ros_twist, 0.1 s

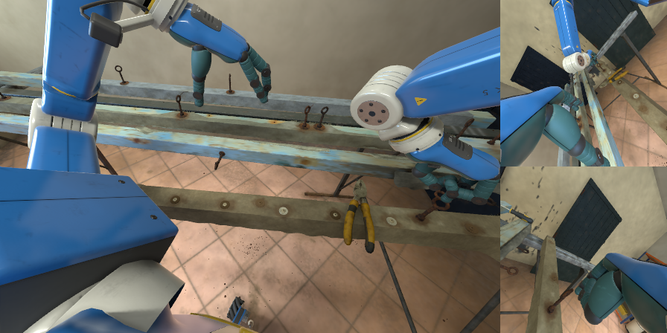R 462 -171 1223, 4 -34 -94, -16 -93 33, 0, tips 21 44 80, 18 48 125, 6 44 74. L 399 229 1342, 20 1 -98, -50 86 -9, 96, tips 15 13 123, 21 -106 124, 4 -107 125. Camera 123 41 1509, 61 33 -72, 48 -88 0

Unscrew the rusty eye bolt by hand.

right_twist: {linear: {x: 0.000, y: 0.007, z: -0.070}, angular: {x: 0.00, y: 0.00, z: 0.00}}
right_gripper: {position: 0.000}
right_thumb: {thumb_x: 0.000, thumb_y: 0.000, thumb_z: 0.000}
right_index: {index_x: 0.000, index_y: 0.000, index_z: 0.000}
right_middle: {middle_x: 0.000, middle_y: 0.000, middle_z: 0.000}
left_twist: {linear: {x: 0.000, y: 0.000, z: 0.000}, angular: {x: 0.00, y: 0.00, z: 0.00}}
left_gripper: {position: 0.096}
left_thumb: {thumb_x: 0.000, thumb_y: 0.000, thumb_z: 0.000}
left_index: {index_x: 0.000, index_y: 0.000, index_z: 0.000}
left_middle: {middle_x: 0.000, middle_y: 0.000, middle_z: 0.000}
